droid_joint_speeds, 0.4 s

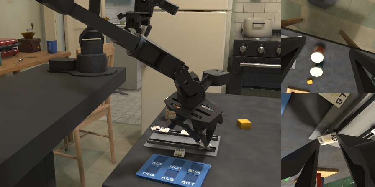R joints 34 42 78 12 34 -18, 539 -117 36, 30 35 -89, -70 72 4, 27. L joints 51 20 74 2 88 47, 336 116 217, -5 1 -100, 7 100 1, 66. Camera 533 -812 338, -19 94 -27, 98 20 0

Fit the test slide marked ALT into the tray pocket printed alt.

[0.12, -0.31, 0.18, -0.48, 0.49, 1.58, 0.66, 0.00, 0.00, 0.00, 0.00, 0.00, 0.00, 0.00]
